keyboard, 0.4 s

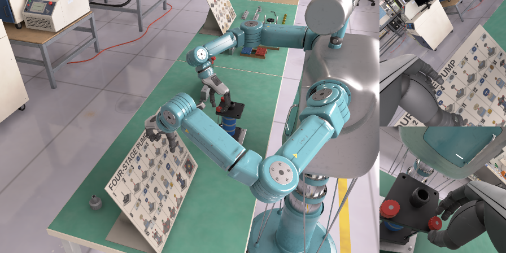R 122 787 1141, 0 100 -1, 78 -1 -62, 30, tips 15 24 124, 24 69 125, 7 69 125. L -81 675 782, 9 99 11, 79 0 -61, 44, tips 15 -6 124, 15 -87 125, 6 -44 74. Base. Camera 1783, 0 62 79, 100 0 0

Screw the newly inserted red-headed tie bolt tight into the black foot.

R> a2 f7 s2 q35 x1 L> x1
